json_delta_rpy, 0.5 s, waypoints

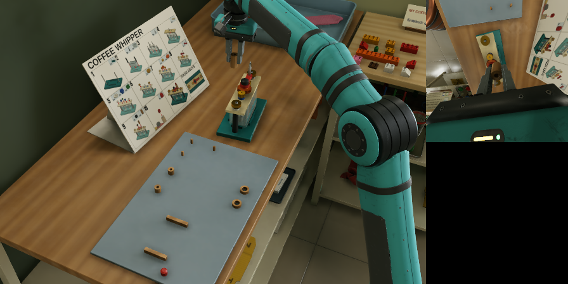R 510 -662 244, 0 0 -100, 98 -22 0, 21. Camera 458 527 980, 7 -74 -67, -100 -10 1

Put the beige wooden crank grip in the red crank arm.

{"arm": {"position": {"x": -42.8, "y": -76.1, "z": 2.5}, "rotation": {"roll": -0.2, "pitch": 0.0, "yaw": 0.0}, "grip": 0.00}}
